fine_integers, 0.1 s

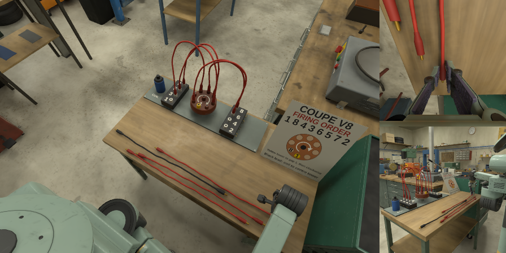R 548 -463 32, 0 -20 -98, 100 0 0, 14. Base. Camera 320 -214 851, 42 27 -86, 53 -85 -1
54784,-46312,3240,21147,21079,-2140,1380,0,0,0

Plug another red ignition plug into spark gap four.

55142,-45247,7220,22209,20614,-1724,2,0,6,1
